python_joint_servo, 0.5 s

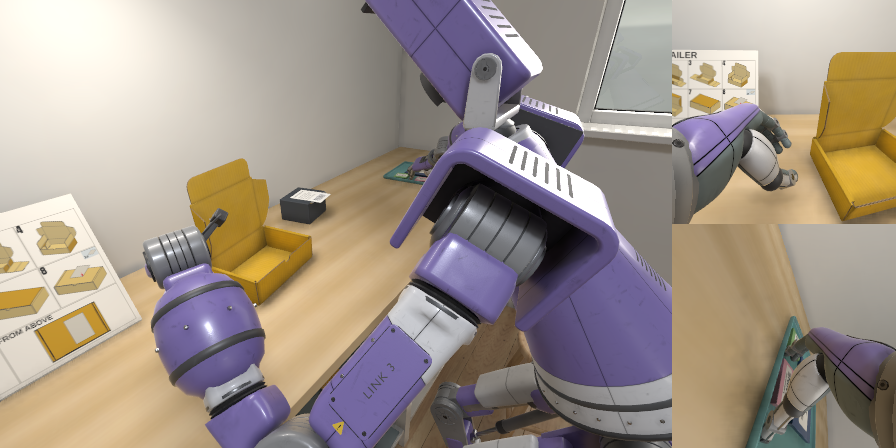R joints 50 94 -54 68 56 -15 14, 397 -770 19, -5 -57 -82, 99 -15 4, 96, tips 14 -12 123, 23 105 124, 7 106 125, -10 40 66. L joints 57 45 -7 113 59 -69 42, 566 212 141, 16 -56 -81, -99 -9 -13, 32, tips 15 -23 124, 24 -70 125, 6 -70 125, -10 -40 66. Torso joints 356. Base. Camera 55 566 516, 44 -77 -45, -88 -48 -4
right.servo_j([0.871, 1.640, -0.939, 1.185, 0.980, -0.255, 0.241])
right.gripper.move(0.096)
right.move_thumb(0.014, -0.012, 0.123)
right.move_index(0.023, 0.105, 0.124)
right.move_middle(0.007, 0.106, 0.125)
right.move_ring(-0.010, 0.040, 0.066)
left.servo_j([0.989, 0.783, -0.125, 1.974, 1.029, -1.210, 0.726])
left.gripper.move(0.032)
left.move_thumb(0.015, -0.023, 0.124)
left.move_index(0.024, -0.070, 0.125)
left.move_middle(0.006, -0.070, 0.125)
left.move_ring(-0.010, -0.040, 0.066)
torso.move(0.356)
base.move(0.000, 0.000, 0.000)

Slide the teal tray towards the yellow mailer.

right.servo_j([0.985, 1.745, -1.076, 1.635, 0.430, -0.525, 0.886])
right.move_thumb(0.016, -0.013, 0.123)
right.move_index(0.024, 0.106, 0.124)
left.move_middle(0.006, -0.071, 0.125)
